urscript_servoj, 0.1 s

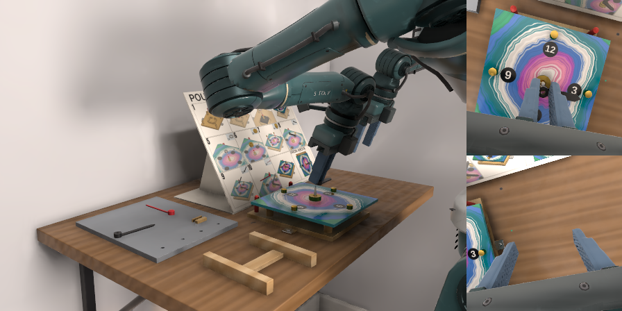R joints 76 65 -101 135 -130 73 74, 366 -229 133, 32 0 -95, 6 -100 2, 76. L joints 64 14 -97 115 -137 95 106, 347 -8 97, 35 2 -94, 7 -100 0, 14. Torso joints 484. Base. Camera -147 773 354, 67 -71 -23, -72 -69 0
servoj([1.3243, 1.1359, -1.7552, 2.3528, -2.2674, 1.2752, 1.2894]) # right
rq_move(79) # right
servoj([1.1245, 0.2382, -1.6891, 2.0041, -2.3965, 1.6602, 1.8498]) # left
rq_move(223) # left
set_torso([0.484])
set_base([0.000, 0.000, 0.0000])

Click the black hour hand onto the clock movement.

servoj([1.1255, 0.2422, -1.6886, 1.9899, -2.3973, 1.6474, 1.8374]) # left
rq_move(254) # left
set_base([0.000, 0.000, 0.0001])
